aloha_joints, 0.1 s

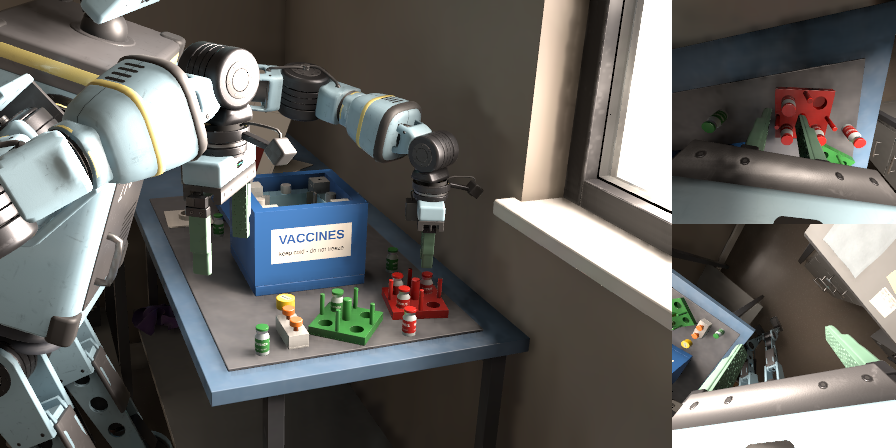R joints 149 83 -105 131 -69 106 -115, 302 -372 320, 0 0 -100, -25 -97 0, 110. L joints 104 17 -101 58 93 -77 39, 612 148 91, 1 0 -100, -4 -100 0, 34. Torso joints 472. Base. Camera 442 -1310 715, 0 93 -36, 100 1 3
[1.814, 0.300, -1.767, 1.014, 1.628, -1.349, 0.679, 0.31, 2.603, 1.453, -1.825, 2.291, -1.196, 1.855, -2.003, 1.00, 0.472, 0.000, 0.000, 0.000]

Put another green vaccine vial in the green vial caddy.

[1.832, 0.368, -1.757, 1.099, 1.620, -1.362, 0.556, 0.34, 2.604, 1.453, -1.825, 2.292, -1.196, 1.855, -2.003, 1.00, 0.472, 0.000, 0.000, 0.000]
